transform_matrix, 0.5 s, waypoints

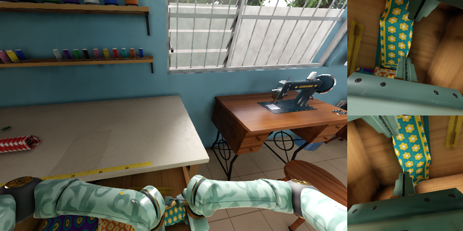R 336 -89 33, 1 12 -99, 100 1 1, 2. L 331 8 35, 1 -12 -99, -100 -1 0, 2. Base. Head -10 35. Camera 218 -15 587, 81 -14 -57, -17 -98 0
right matrix: -0.013 1.000 0.007 0.336 0.992 0.012 0.123 -0.089 0.123 0.008 -0.992 0.033; gripper: 0.002
left matrix: 0.014 -1.000 0.006 0.331 -0.992 -0.015 -0.124 0.008 0.124 -0.004 -0.992 0.035; gripper: 0.002
base: 0.000 0.000 0.000
head: -0.174 0.612

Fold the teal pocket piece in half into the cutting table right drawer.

right matrix: -0.014 1.000 0.005 0.334 0.992 0.013 0.123 -0.089 0.123 0.007 -0.992 0.037; gripper: 0.026
left matrix: 0.014 -1.000 0.004 0.330 -0.992 -0.014 -0.124 0.008 0.124 -0.003 -0.992 0.038; gripper: 0.026
head: -0.176 0.612
